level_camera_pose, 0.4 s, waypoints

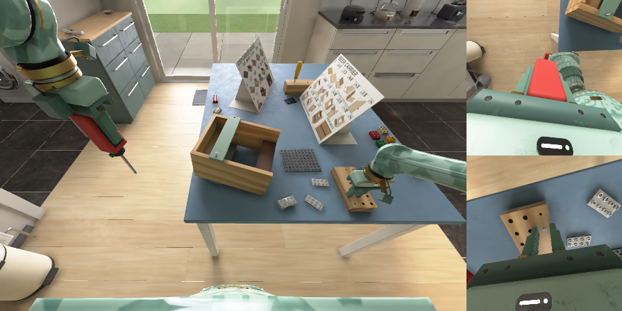R 440 580 301, 1 100 0, -100 1 -1, 22. L -273 257 273, 2 100 1, 96 -2 -26, 42. Base. Head 0 50. Camera 634, 0 77 64, 100 0 0
R610645325501600500400501499022 L432564318502600501596498474042 B500500500 E500500

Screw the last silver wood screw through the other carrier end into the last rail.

R610646325501600500400501499000 L432564318502600501596498474032
